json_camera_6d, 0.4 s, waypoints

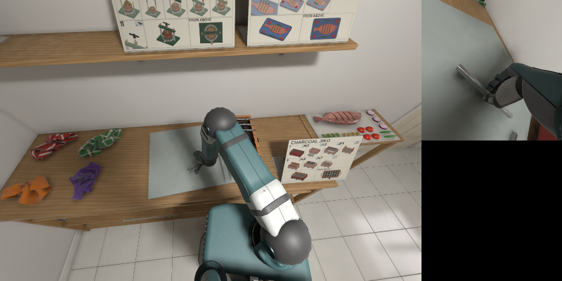R -72 138 1017, 7 53 85, -58 -67 46, 5, tips 15 37 124, 21 57 125, 4 57 125. Base. Head 7 55. Camera 953, 0 -57 -82
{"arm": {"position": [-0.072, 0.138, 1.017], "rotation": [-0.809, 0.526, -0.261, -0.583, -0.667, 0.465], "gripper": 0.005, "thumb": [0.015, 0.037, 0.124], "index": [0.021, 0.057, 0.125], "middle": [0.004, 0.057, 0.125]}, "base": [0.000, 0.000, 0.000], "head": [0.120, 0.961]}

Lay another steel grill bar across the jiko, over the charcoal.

{"arm": {"position": [-0.061, 0.075, 0.934], "rotation": [-0.820, 0.514, -0.252, -0.569, -0.676, 0.468], "gripper": 0.000, "thumb": [0.016, 0.048, 0.120], "index": [0.020, 0.050, 0.122], "middle": [0.004, 0.054, 0.124]}, "base": [0.000, 0.000, 0.000], "head": [0.120, 0.961]}
